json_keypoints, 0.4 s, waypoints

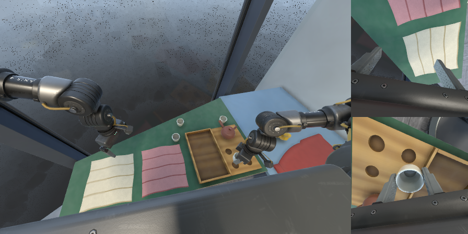R 275 -383 97, 0 0 -100, -61 79 1, 51. L 401 203 222, 0 0 -100, -89 45 0, 110. Base. Camera 124 -13 732, 60 -10 -79, -16 -99 0
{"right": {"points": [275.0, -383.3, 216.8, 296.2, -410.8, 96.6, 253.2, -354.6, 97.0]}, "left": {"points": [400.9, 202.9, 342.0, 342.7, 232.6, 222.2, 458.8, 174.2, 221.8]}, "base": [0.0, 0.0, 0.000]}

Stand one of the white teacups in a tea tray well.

{"right": {"points": [276.4, -382.6, 217.6, 295.6, -407.8, 97.5, 256.3, -356.3, 97.8]}, "left": {"points": [400.3, 204.2, 341.9, 342.1, 233.8, 222.1, 458.2, 175.4, 221.8]}, "base": [0.0, 0.0, -0.027]}
